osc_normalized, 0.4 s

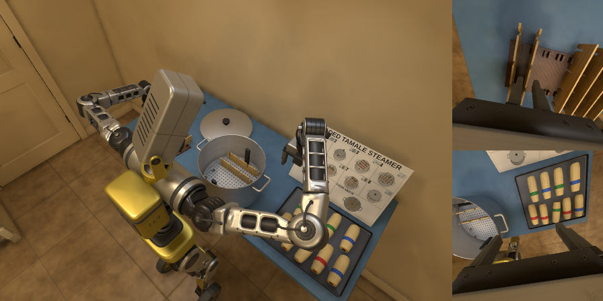R 376 -339 353, 0 0 -100, 0 -100 0, 110. L 351 517 90, 0 0 -100, -17 -99 0, 20. Base. Camera -181 -513 1109, 47 43 -77, 66 -75 -2

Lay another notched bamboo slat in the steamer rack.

[0.000, 0.000, 0.000, 0.000, 0.000, 0.000, -1.00, 0.002, 0.001, -0.131, 0.000, 0.000, 0.000, 0.64, 0.000, 0.000, 0.000]
